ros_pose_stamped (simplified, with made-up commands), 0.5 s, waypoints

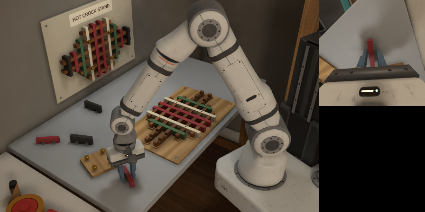R 416 -243 819, 0 -1 -100, 99 -17 0, 27. Base. Camera 803 534 1671, -46 -69 -56, -83 56 -2
pose: {position: {x: 0.4161, y: -0.2426, z: 0.8189}, orientation: {x: 0.765, y: 0.644, z: -0.002, w: 0.003}}
gripper: {position: 0.0272}
base: {forward: 0.0000, left: 0.0000, turn_left: 0.000}

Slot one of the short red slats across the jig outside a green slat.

pose: {position: {x: 0.4158, y: -0.2424, z: 0.8172}, orientation: {x: 0.765, y: 0.644, z: -0.002, w: 0.004}}
gripper: {position: 0.0009}
